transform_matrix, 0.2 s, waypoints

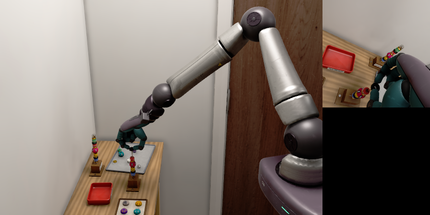R 461 -376 144, 1 1 -100, 83 -56 0, 5, tips 18 32 107, 19 60 108, 7 44 69, -10 41 61, -22 40 55. Base. Camera 655 788 829, -23 -88 -41, -97 26 -2
matrix: 0.557 0.830 0.007 0.461 0.830 -0.557 0.011 -0.376 0.013 0.000 -1.000 0.144; gripper: 0.005; thumb: 0.018 0.032 0.107; index: 0.019 0.060 0.108; middle: 0.007 0.044 0.069; ring: -0.010 0.041 0.061; little: -0.022 0.040 0.055
base: 0.000 0.000 0.000

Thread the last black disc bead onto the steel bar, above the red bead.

matrix: 0.558 0.830 0.008 0.460 0.830 -0.558 0.011 -0.377 0.013 0.000 -1.000 0.128; gripper: 0.002; thumb: 0.018 0.034 0.106; index: 0.019 0.057 0.107; ring: -0.010 0.040 0.062; little: -0.021 0.040 0.056
